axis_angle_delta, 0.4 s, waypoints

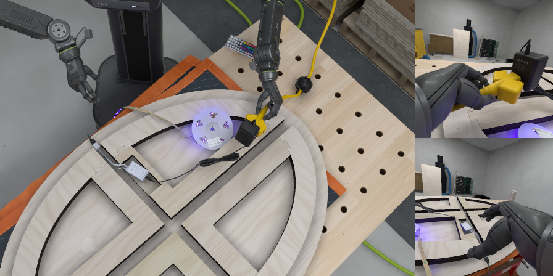R 468 -31 230, 24 57 -78, 95 5 32, 68, tips 13 -1 104, 20 80 106, 6 80 105, -9 34 55, -18 33 50. L 465 497 129, 70 -40 -59, -60 -78 -18, 12, tips 17 -25 105, 20 -52 105, 4 -47 104, -9 -36 47, -18 -35 43. Camera 1195 257 1643, -39 4 -92, -5 100 6

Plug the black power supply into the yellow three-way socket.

right position: 0.1 -0.1 -0.1; gripper: 6.8; thumb: 0.0 0.0 0.0; index: 0.0 -0.1 0.0; middle: 0.0 0.0 0.0; ring: 0.0 0.0 0.0; little: 0.1 0.0 -0.1
left position: 0.0 0.0 0.1; rotation: -0.22 -0.97 -0.06 0.2; gripper: 0.0; thumb: 0.1 -3.7 -1.9; index: -0.3 1.8 -0.8; middle: 0.0 1.4 -0.8; ring: 0.0 0.0 0.0; little: 0.0 0.0 0.0
